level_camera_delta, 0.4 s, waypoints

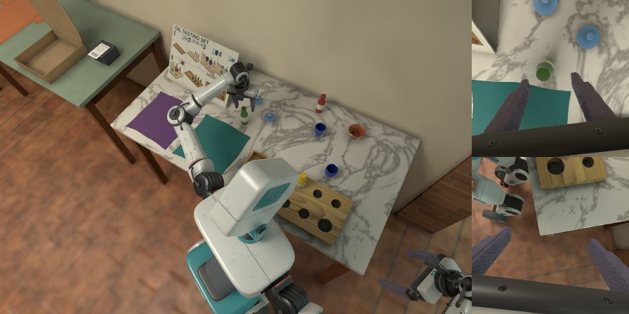R 454 1026 144, -26 91 33, 78 0 63, 128. L -27 1097 879, 5 99 13, 95 -1 -32, 68. Base. Camera 1246, -6 87 48, 100 6 0

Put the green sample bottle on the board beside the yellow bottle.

R500500500 L493500511501495500500 B500500500
